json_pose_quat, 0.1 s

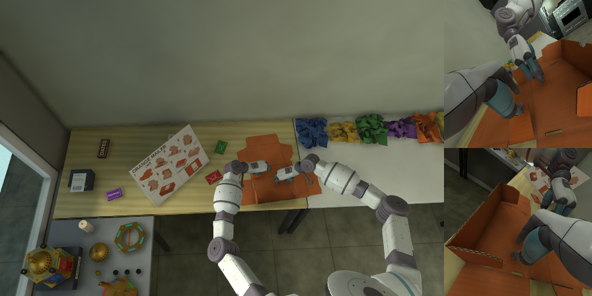R 760 -68 823, 0 1 -100, 22 98 1, 10, tips 22 37 153, 23 79 155, 8 55 93. L 837 25 853, 12 -38 -92, -7 92 -39, 15, tips 21 -34 153, 23 -83 155, 9 -54 92. Base. Camera 130 401 2578, 47 -8 -88, -20 -98 -1
{"right": {"position": [0.760, -0.068, 0.823], "rotation": [0.002, -0.109, -0.994, -0.005], "gripper": 0.010, "thumb": [0.022, 0.037, 0.153], "index": [0.023, 0.079, 0.155], "middle": [0.008, 0.055, 0.093]}, "left": {"position": [0.837, 0.025, 0.853], "rotation": [0.054, -0.048, 0.978, -0.198], "gripper": 0.015, "thumb": [0.021, -0.034, 0.153], "index": [0.023, -0.083, 0.155], "middle": [0.009, -0.054, 0.092]}, "base": [0.000, 0.000, 0.000]}

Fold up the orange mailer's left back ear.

{"right": {"position": [0.758, -0.070, 0.809], "rotation": [0.005, -0.107, -0.994, -0.003], "gripper": 0.015, "thumb": [0.020, 0.033, 0.154], "index": [0.022, 0.082, 0.155]}, "left": {"position": [0.841, 0.044, 0.866], "rotation": [0.052, -0.047, 0.984, -0.166], "thumb": [0.021, -0.033, 0.153], "middle": [0.009, -0.054, 0.093]}}
